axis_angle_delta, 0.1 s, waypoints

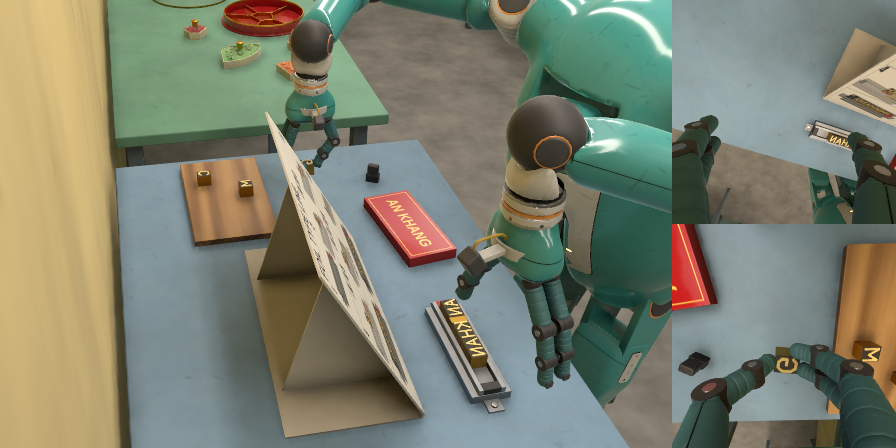R 388 -354 79, 0 -1 -100, 97 -25 0, 16, tips 0 -16 145, 12 14 145, -12 20 146. L 516 323 255, 0 0 -100, 0 -100 0, 126, tips 0 75 145, 12 -74 147, -12 -74 147. Base. Camera 1024 789 836, -43 -70 -57, -86 50 3

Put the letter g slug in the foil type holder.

right position: -5.2 10.4 -0.1; rotation: -0.01 0.69 -0.72 0.3; gripper: 0.2; thumb: 0.0 0.8 -0.3; index: 0.0 -0.2 -0.1; middle: 0.0 -1.2 -0.4
left position: 0.0 0.0 0.1
base: 0.1 0.1 0.0
